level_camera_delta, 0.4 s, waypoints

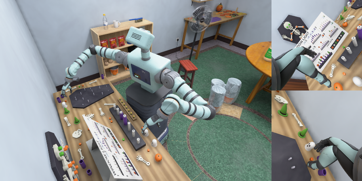R -605 868 983, 0 100 0, -61 0 -79, 42, tips 13 12 104, 20 67 106, 6 67 105. L 73 706 498, 0 100 0, 93 0 38, 81, tips 13 10 103, 18 -89 104, 3 -90 105. Base. Camera 957, -1 65 76, 100 2 0

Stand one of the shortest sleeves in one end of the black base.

R403528553500510500501t500500500i500500500m500500500 L500500500 B500500500
